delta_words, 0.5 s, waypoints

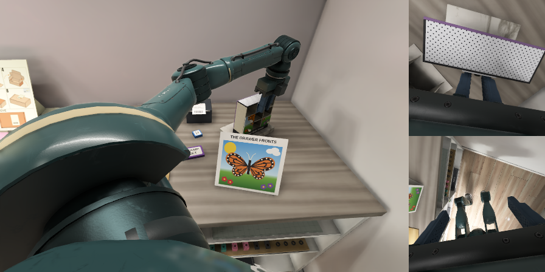R 370 153 32, 0 100 0, 55 0 -84, 110. L 222 346 571, -6 99 9, 83 -1 56, 20. Base. Head 57 40. Camera 504, 0 65 76, 100 0 0

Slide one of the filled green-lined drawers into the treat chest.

R right 0 L right 10 up 5 near 44 cw 12 open 14 B500500500 E500500
